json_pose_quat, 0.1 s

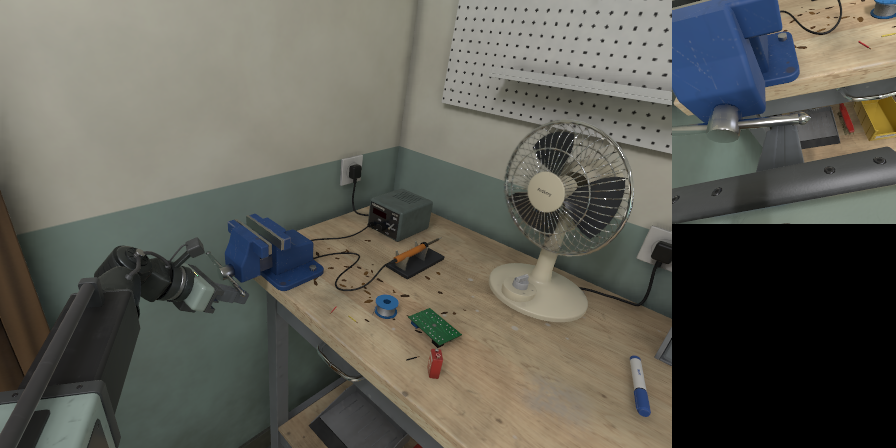R 579 592 12, 80 4 -59, 5 -100 1, 0. Camera 255 -33 550, 61 65 -46, 75 -66 6
{"arm": {"position": [0.579, 0.592, 0.012], "rotation": [0.008, -0.892, -0.023, -0.451], "gripper": 0.000}}

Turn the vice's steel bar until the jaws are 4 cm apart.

{"arm": {"position": [0.577, 0.591, 0.070], "rotation": [0.013, -0.827, -0.015, -0.563]}}
